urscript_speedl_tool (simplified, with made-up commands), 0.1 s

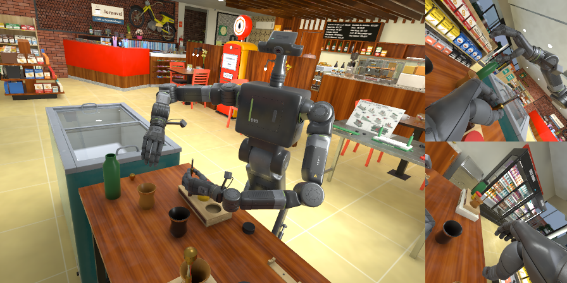R -179 452 835, -12 92 -37, 19 -34 -92, 74, tips 15 2 124, 21 91 125, 4 91 125, -13 92 122, -27 91 108. L -37 537 932, -34 -6 94, 94 0 34, 8, tips 15 -35 125, 21 -58 127, 3 -59 125, -12 -71 122, -28 -73 109. Base. Camera 703, 4 38 92, 100 -10 0

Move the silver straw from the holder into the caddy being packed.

right: speedl(in_tool([0.000, 0.000, 0.000, 0.00, 0.00, 0.00]), a=5)
right: rq_move(57)
right: set_thumb([0.000, 0.000, 0.000])
right: set_index([0.000, 0.000, 0.000])
right: set_middle([0.000, 0.000, 0.000])
right: set_ring([0.000, 0.000, 0.000])
right: set_little([0.000, 0.000, 0.000])
left: speedl(in_tool([-0.023, -0.001, -0.003, 0.00, 0.00, 0.00]), a=5)
left: rq_move(255)
left: set_thumb([0.000, 0.000, 0.000])
left: set_index([0.000, 0.000, 0.000])
left: set_middle([0.000, 0.000, 0.000])
left: set_ring([0.000, 0.000, 0.000])
left: set_little([0.000, 0.000, 0.000])
set_base([0.000, 0.000, 0.00])
